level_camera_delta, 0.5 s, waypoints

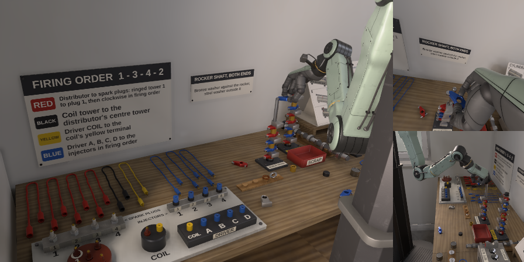R 359 405 1195, -34 94 -4, -14 0 99, 8, tips 22 36 128, 24 73 131, 8 54 75, -14 51 67. Base. Camera 1501, 1 41 91, 100 -2 0

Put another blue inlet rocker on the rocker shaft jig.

R471487532500453500492t500506498i501492496m500500500r500500500 B500500500
